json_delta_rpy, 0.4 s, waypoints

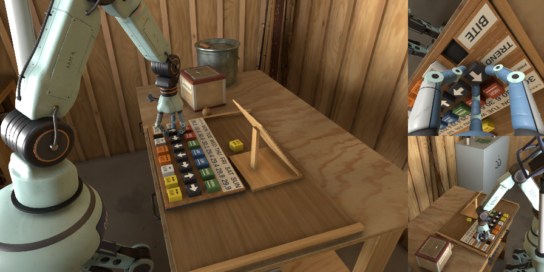R 311 259 52, -1 0 -100, 97 26 -1, 40, tips 0 -27 147, 24 14 147, -24 14 147. Base. Camera 200 -645 586, 21 82 -53, 96 -27 -4

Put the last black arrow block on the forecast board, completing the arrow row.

{"arm": {"position": {"x": 0.2, "y": 0.1, "z": -0.3}, "rotation": {"roll": 0.1, "pitch": -0.1, "yaw": 0.0}, "grip": 0.35, "thumb": {"thumb_x": 0.0, "thumb_y": -5.5, "thumb_z": 0.2}, "index": {"index_x": 3.7, "index_y": 2.1, "index_z": 0.1}, "middle": {"middle_x": -4.0, "middle_y": 2.2, "middle_z": 0.2}}, "base": {"forward": -0.2, "left": 0.0, "turn_left": 0.0}}
